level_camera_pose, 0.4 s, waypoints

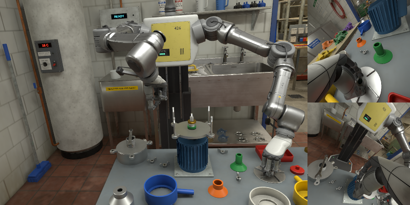R -16 299 807, -1 100 0, 43 0 90, 1, tips 18 39 122, 19 64 123, 7 48 71, -11 45 62. L 420 583 764, 0 100 0, 77 0 64, 23, tips 14 -24 134, 25 -65 136, 7 -62 136, -11 -43 71. Base. Camera 602, -2 32 95, 100 7 0
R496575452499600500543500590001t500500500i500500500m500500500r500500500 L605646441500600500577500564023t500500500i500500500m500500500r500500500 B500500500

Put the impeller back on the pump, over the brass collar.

R496575452499600500543500590000t498504499i501496498 L605645441500600500577500564005t503470492i498515495m499511494r500500496
